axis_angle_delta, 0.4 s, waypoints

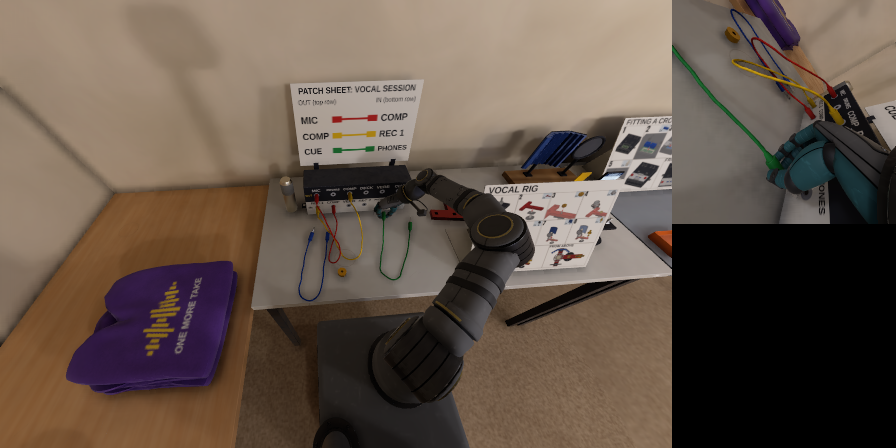R 549 -77 46, 14 -2 -99, 15 99 0, 10, tips 13 28 104, 18 51 105, 4 50 105. Base. Head -5 52. Camera 15 152 701, 61 -5 -79, -9 -100 0

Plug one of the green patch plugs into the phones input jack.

position: -0.1 0.1 0.2; rotation: -0.81 0.11 0.58 1.8; gripper: 0.0; thumb: 0.0 1.0 -0.3; index: 0.0 -0.7 -0.2; middle: 0.0 -0.5 -0.2
base: 0.0 0.0 0.0
